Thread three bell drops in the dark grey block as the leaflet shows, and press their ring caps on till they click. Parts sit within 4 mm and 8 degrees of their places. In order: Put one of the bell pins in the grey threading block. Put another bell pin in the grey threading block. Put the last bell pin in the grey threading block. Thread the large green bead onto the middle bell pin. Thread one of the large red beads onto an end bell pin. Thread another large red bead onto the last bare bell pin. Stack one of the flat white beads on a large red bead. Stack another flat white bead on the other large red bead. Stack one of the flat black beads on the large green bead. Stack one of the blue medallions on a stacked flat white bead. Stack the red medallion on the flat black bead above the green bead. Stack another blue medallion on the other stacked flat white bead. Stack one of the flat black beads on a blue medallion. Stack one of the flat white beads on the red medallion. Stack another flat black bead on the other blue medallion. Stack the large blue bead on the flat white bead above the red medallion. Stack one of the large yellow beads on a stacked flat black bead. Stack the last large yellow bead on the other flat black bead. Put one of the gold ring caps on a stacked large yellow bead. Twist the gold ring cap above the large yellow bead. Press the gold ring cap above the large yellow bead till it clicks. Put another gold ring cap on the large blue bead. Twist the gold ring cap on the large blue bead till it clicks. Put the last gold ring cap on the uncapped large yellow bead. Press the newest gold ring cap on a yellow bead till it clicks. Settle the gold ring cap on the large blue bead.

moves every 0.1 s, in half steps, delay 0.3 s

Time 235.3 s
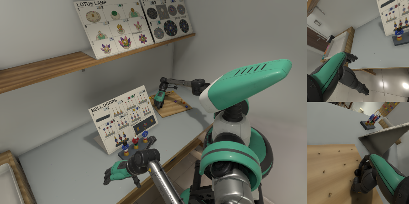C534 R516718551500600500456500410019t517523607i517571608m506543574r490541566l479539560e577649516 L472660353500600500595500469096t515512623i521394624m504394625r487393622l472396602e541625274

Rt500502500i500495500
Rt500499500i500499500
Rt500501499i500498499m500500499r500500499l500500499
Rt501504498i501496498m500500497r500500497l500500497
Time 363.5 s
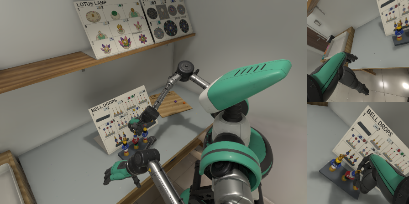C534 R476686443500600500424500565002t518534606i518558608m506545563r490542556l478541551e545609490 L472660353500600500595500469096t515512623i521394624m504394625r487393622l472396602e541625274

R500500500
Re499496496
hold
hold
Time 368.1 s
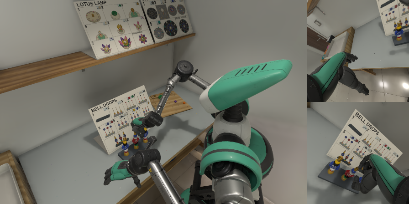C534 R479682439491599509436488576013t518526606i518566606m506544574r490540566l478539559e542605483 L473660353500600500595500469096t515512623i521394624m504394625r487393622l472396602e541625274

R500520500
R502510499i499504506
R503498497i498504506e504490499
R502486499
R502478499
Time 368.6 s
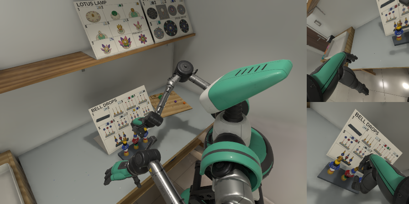C534 R479682439491599509436488576013t518526606i518566606m506544574r490540566l478539559e542605483 L473660353500600500595500469096t515512623i521394624m504394625r487393622l472396602e541625274

R502480499i500499499
R503490500i501498497
R501496502i501497496
hold
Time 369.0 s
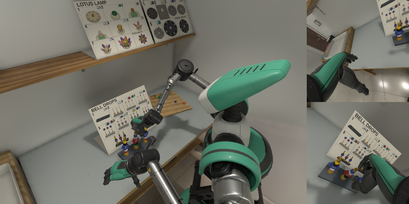C534 R479679438493599508436490576015t518526606i516570612m506544574r490540566l478539559e543603482 L472660353500600500595500469096t515512623i521394624m504394625r487393622l472396602e541625274

hold
hold
R510500518500504500500i500499500
R523500538500506500500t500503499i501497499m500500498r500501499l501500499
R538500565498510501500t499500500i500499500m499500500r499500500l501500500
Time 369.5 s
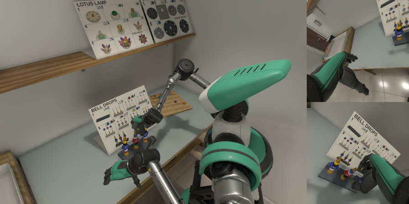C534 R479678438493599508436490576014t518526606i517567608m506544574r490540566l478539559e543603483 L472660353500600500595500469096t515512623i521394624m504394625r487393622l472396602e541625274

R548502585497512500500t500501500m500500501e555496563
R555502596499514498500m500500501r500500501l500500501e567496567
R556500597499516498500e572500564
R555502599499516498500e578510565
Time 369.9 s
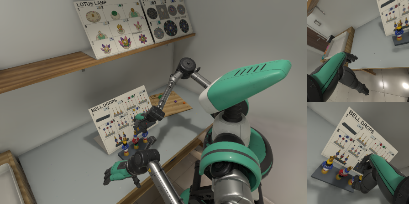C534 R483678446493599508439490579011t518528606i518565607m506544573r490540565l479539559e548603489 L472660353500600500595500469096t515512623i521394624m504394625r487393622l472396602e541625274

R552502598499516498500e582514561
R550502600499516498500e585526558
R550502600499516498500e590550560
R549504601499516498500e590558551
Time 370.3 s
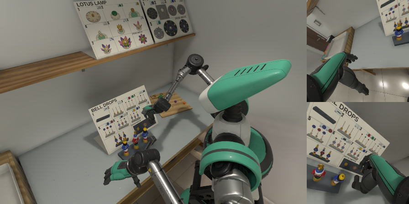C534 R495678466494600506448492585011t518528606i517566608m506543574r490540566l479539560e563603503 L472660353500600500595500469096t515512623i521394624m504394625r487393622l472396602e541625274

R549506604499516498500e594568543
R546506604500516500500
R544506605500516500500
R541508605499516498500
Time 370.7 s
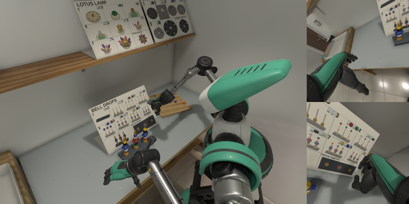C534 R505679487496600505458494590011t518528606i517566608m506543574r490540566l479539560e582612516 L472660353500600500595500469096t515512623i521394624m504394625r487393622l472396602e542625274

R537510606499516498500
R533512607499516498500
R530512607500516500500
R526514608500516500500
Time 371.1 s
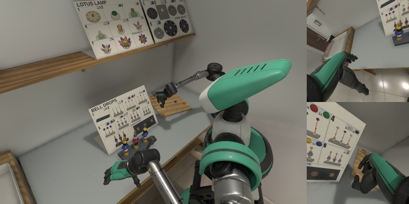C534 R514680509497600504468495595011t518528606i517566608m506543574r490540566l479539560e601625521 L472660353500600500595500469096t515512623i521394624m504394625r487393622l472396602e542625274

R518516609500516500500
R508518610499516498500
R500522609499516498500
R486528605500514500500
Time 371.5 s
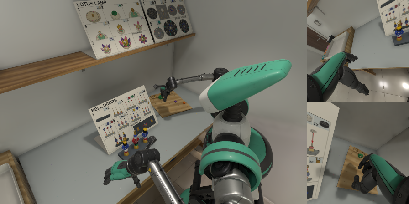C534 R520683532498600503479497598011t518528606i517566608m506543574r490540566l479539560e612632520 L472660353500600500595500469096t515512623i521394624m504394625r487393622l472396602e541625274

R472532602500514500500
R460534599500514500500
R454534596500512500500
R451536593500512500500
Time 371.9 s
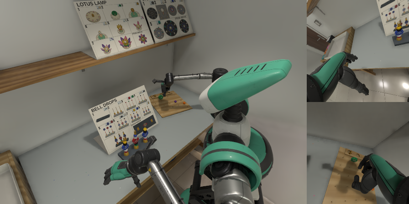C534 R521688554499600501490499599011t518528606i517566608m506543574r490540566l479539560e609632521 L472660353500600500595500469096t515512623i521394624m504394625r487393622l472396602e541625274

R453540592500512500500
R456546581500510500500
R465548566501508502500
R476542540501506502500
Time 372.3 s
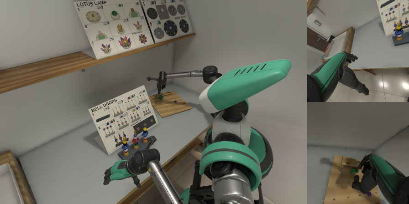C534 R512696575500600500499500600011t518528606i517566608m506543574r490540566l479539560e591628521 L472660353500600500595500469096t515512623i521394624m504394625r487393622l472396602e541625274

R486532518
R491518502
R496506498503500500500
hold
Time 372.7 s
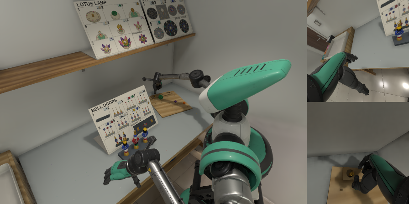C534 R506705589501600499505501600011t518528606i517566608m506543574r490540566l479539560e572635516 L472660353500600500595500469096t515512623i521394624m504394625r487393622l472396602e541625274

hold
hold
hold
R500500500
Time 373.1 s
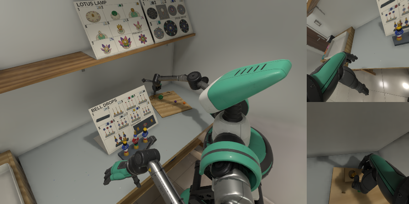C534 R505708590500600500506500600011t518528606i517566608m506543574r490540566l479539560e570636515 L472660353500600500595500469096t515512623i521394624m504394625r487393622l472396602e541625274

R501504502
R503508500
R504510499
R506510500
R506510500
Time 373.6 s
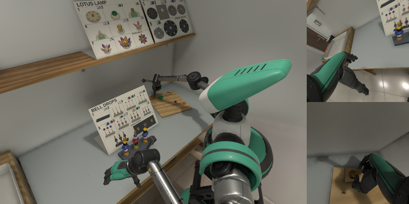C534 R505708590500600500506500600011t518528606i517566608m506543574r490540566l479539560e569637515 L472660353500600500595500469096t515512623i521394624m504394625r487393622l472396602e541625274

R503510500
R503512500
R503512500
R502512499
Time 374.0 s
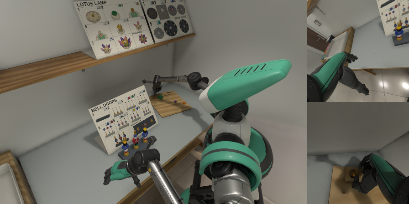C534 R506710590500600500506500600011t518528606i517566608m506543574r490540566l479539560e570637515 L472660353500600500595500469096t515512623i521394624m504394625r487393622l472396602e541625274

R500510500
R500510500
R500512500
R500512500
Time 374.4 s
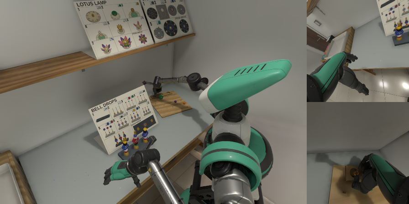C534 R506713590500600500506500600011t518528606i517566608m506543574r490540566l479539560e570639515 L472660353500600500595500469096t515512623i521394624m504394625r487393622l472396602e541625274

R500510500
R500506500
R500506500
R500506500
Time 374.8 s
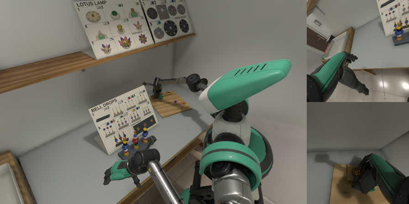C534 R506716590500600500506500600011t518528606i517566608m506543574r490540566l479539560e569640514 L472660353500600500595500469096t515512623i521394624m504394625r487393622l472396602e541625274

R500506500
R500506500
R500500500i500501501
hold
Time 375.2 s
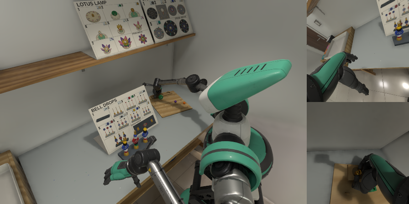C534 R506717590500600500506500600011t518528606i518566607m506543574r490540566l479539560e568641514 L472660353500600500595500469096t515512623i521394624m504394625r487393622l472396602e541625274

hold
hold
hold
hold
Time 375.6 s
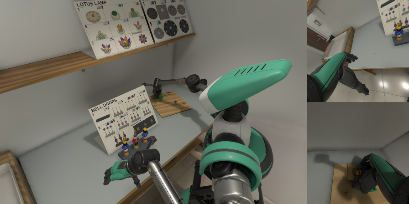C534 R506717590500600500506500600011t518528606i518566608m506543574r490540566l479539560e568641514 L472660353500600500595500469096t515512623i521394624m504394625r487393622l472396602e541625274

Rt500505500i500496500
Ri500495500
hold
Ri501495500
Ri501495500
Rt500501500
Rt500503500i499500500
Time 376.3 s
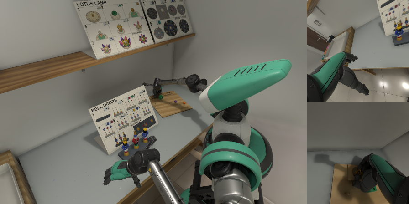C534 R506717590500600500506500600005t518533606i518562607m506543574r490540566l479539560e568641514 L472660353500600500595500469096t515512623i521394624m504394625r487393622l472396602e541625274

Rt500500499i500499500
Rt500502498i500496498m500500498r500500497l500500498
Rt500503498i501494497m500500497l501500497
Rm500500497r500500497
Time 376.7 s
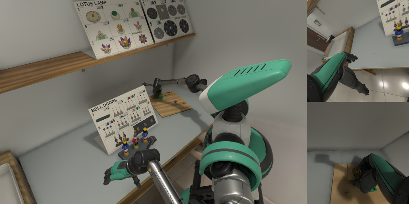C534 R506717590500600500506500600002t518534606i518559608m506543574r490540566l479539560e568641514 L472660353500600500595500469096t515512623i521394624m504394625r487393622l472396602e541625274

Ri501496498m500500497r500500497l501501497
Rt500501500i500497499m500500497r500500497
Rm500500497r500500497l500500498
Rr500501498l500501499
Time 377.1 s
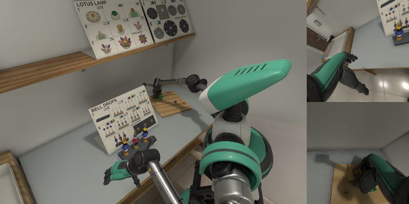C534 R506717590500600500506500600002t517534606i518558608m506544571r490540563l479539557e568641514 L472660353500600500595500469096t515512623i521394624m504394625r487393622l472396602e541625274

R502492499
R502474496
R505456482500494500500
R510446454500484500500
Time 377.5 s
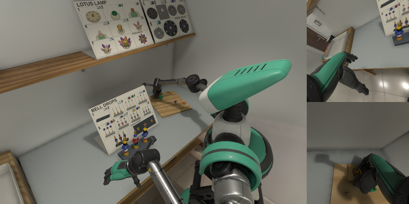C534 R506717590500600500506500600002t517534606i518558608m506544568r490541560l479540554e568641514 L472660353500600500595500469096t515512623i521394624m504394625r487393622l472396602e541625274

R520444429500478500500t500502499
R524446409498472501500i501497498
R525450398498466501500t501503499i501496498m500501499l500500499
R525454395500464500500t501504498m500501498r499501498
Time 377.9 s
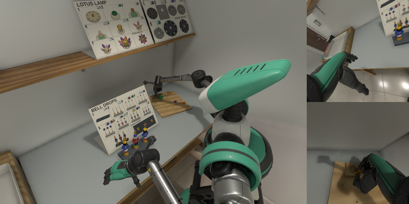C534 R507708584500600500499500600002t517534606i518558608m506544568r490541560l479541554e577635518 L472660353500600500595500469096t515512623i521394624m504394625r487393622l472396602e541625274

R525456395499464498500i501495498m500500497l500501498
R524456394499466498500i501495497m500500497r500501498
R523456392499464498500t500505498r500501498l500501498
R516460390499462498500m500501498r500501498
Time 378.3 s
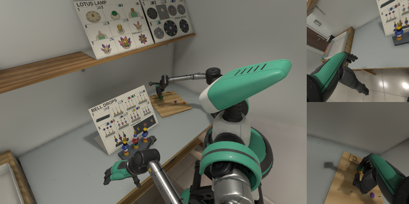C534 R513697563499600501475499597002t518534606i519558608m506544566r490542559l479541553e600632521 L472660353500600500595500469096t515512623i521394624m504394625r487393622l472396602e541625274

R506464388497462500500
R496468386497462500500
R489472387499462498500
R480476387499460498500
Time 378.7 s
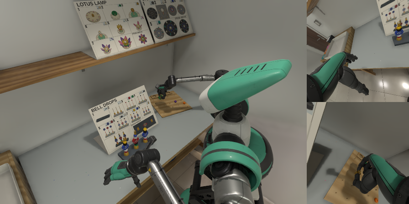C534 R517689541499600501451499587002t518534606i519558608m506545563r490543556l478542551e614635520 L472660353500600500595500469096t515512623i521394624m504394625r487393622l472396602e541625274

R475478386499460498500
R470482388499460498500
R466484389499460498500e454478508
R460486391499460498500t500504498e446470508 Le503494500
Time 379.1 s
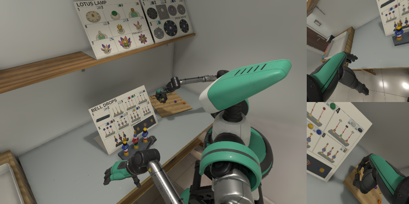C534 R514683517499600501429499571003t518534606i519558608m506545563r490543556l478542551e617635519 L472660353500600500595500469096t515512623i521394624m504394625r487393622l472396602e541625274

R456486392499460498500i500496498e434466507
R455492394500460500500e431468500
R452492393498460501500i501495497e421466495
R450492395498462501500t500505498e416464489
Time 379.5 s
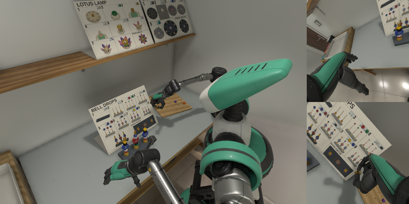C534 R507680494500600501412500547003t518534606i519558608m506545563r490543556l478542551e608630521 L472660353500600500595500469096t515512623i521394624m504394625r487393622l472396602e542624274

R448494399498464501500e415466485
R449496406498466501500
R456496419498470501500
R468498443498478501500
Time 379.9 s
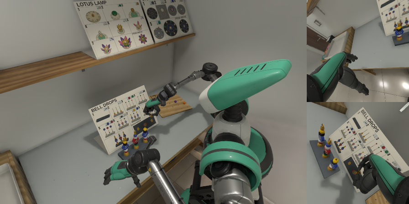C534 R497678472500600501402500521003t517534606i519558608m506545563r490543556l478542551e591623520 L472660353500600500595500469096t515512623i521394624m504394625r487393622l472396602e542624274

R478498466498488501500
R490500485t501504498
R496500495500498500500t500502498i500497498
R500498500t500501499m500499502r500500501l501499501
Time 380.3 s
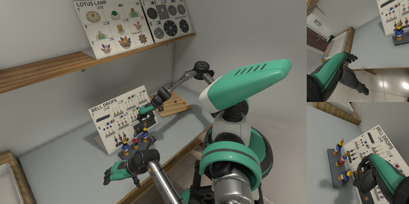C534 R489678457500600500400500502003t517534606i519558608m506545563r490543556l478542551e576619516 L472660353500600500595500469096t515512623i521394624m504394625r487393622l472396602e542624274

R501498502498500501500m500499503r500499502l501499502
Rm500499504r500499503
Rl500499502
hold
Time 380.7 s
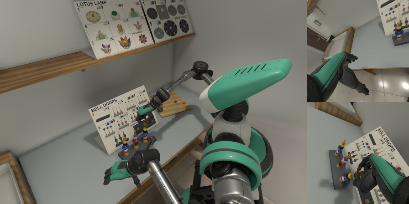C534 R488678455500600500400500501002t518534606i518558608m506544564r490543557l478541552e574618515 L472660353500600500595500469096t515512623i521394624m504394625r487393622l472396602e542624274

hold
R502500499
R502504496500496500500
R503506495500492500500
R505508493498492501500
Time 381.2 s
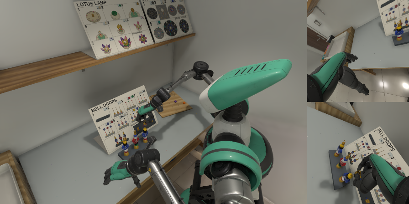C534 R488678456500600499400500501002t518534606i518558608m506544567r490542559l478540554e575619515 L472660353500600500595500469096t515512623i521394624m504394625r487393622l472396602e542624274

R505508493498492501500
R503508495497492500500
R503508497
R500506500498498501500
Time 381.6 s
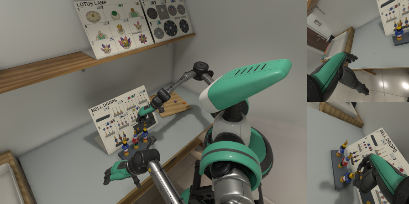C534 R489679454499600499400499496002t518534606i518558608m506544567r490542559l478540554e575619516 L472660353500600500595500469096t515512623i521394624m504394625r487393622l472396602e542624274

R498506501
R498504501
R497504503
R497504503
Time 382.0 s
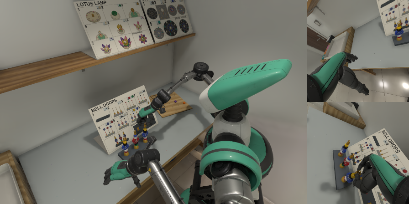C534 R489681454499600498400499493002t518534606i518558608m506544567r490542559l478540554e575621516 L472660353500600500595500469096t515512623i521394624m504394625r487393622l472396602e542624274

R498504501
R498504501
R500506503
R501508502
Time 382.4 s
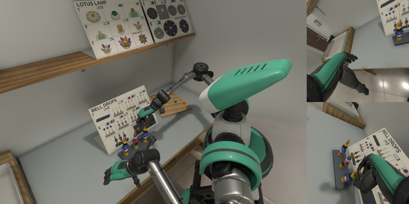C534 R489682454499600498400499493002t518534606i518558608m506544567r490542559l478540554e575621516 L472660353500600500595500469096t515512623i521394624m504394625r487393622l472396602e542624274

R502508499
hold
hold
hold
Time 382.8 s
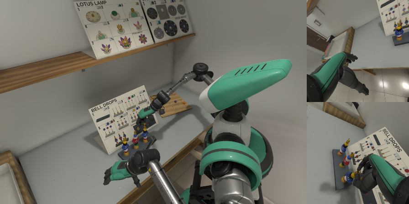C534 R489683455499600498400499493002t518534606i518558608m506544567r490542559l478540554e575622516 L472660353500600500595500469096t515512623i521394624m504394625r487393622l472396602e542624274

hold
Ri501498499m500500501r500500501
Ri500499500
Rt500499500i500501500m500500499r500500499
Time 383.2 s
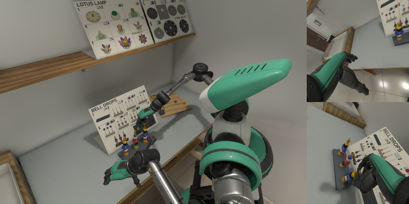C534 R489684454499600498400499493002t518534606i518558608m506544567r490542559l478540554e575622516 L472660353500600500595500469096t515512623i521394624m504394625r487393622l472396602e542624274

Rm500500499r500500499
Rt500497501i500502500
Rt500495500i499506500m500500502r500500502l500500501
Rt500494501i499508500m500500505r500499504l500500502
